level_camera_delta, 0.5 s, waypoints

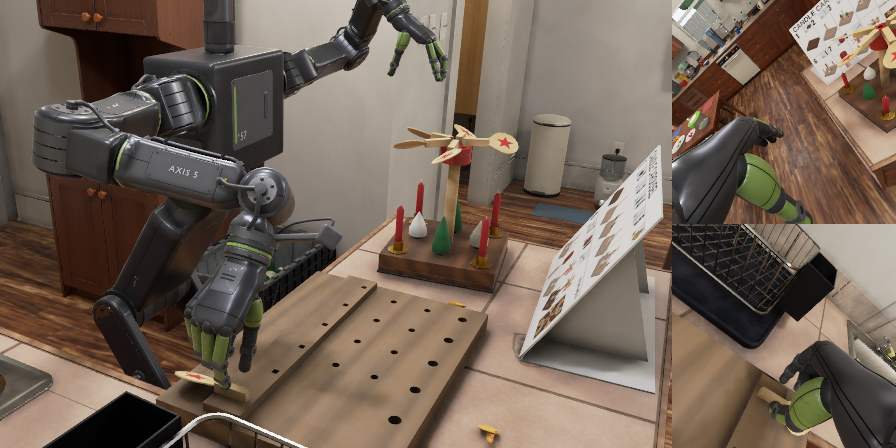R -112 480 701, 1 100 0, -46 1 -89, 14, tips 15 26 124, 15 68 125, 7 43 74, -10 40 66, -22 39 60. L 194 242 1584, 0 100 0, -91 0 41, 96, tips 15 12 123, 21 -106 124, 4 -106 125, -13 -107 122, -28 -104 102. Base. Camera 563, 1 37 93, 100 -3 0

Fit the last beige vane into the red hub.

R500524499500500500490t500508500i500493500m500500499r500500500l500500500 L500500501 B500500500
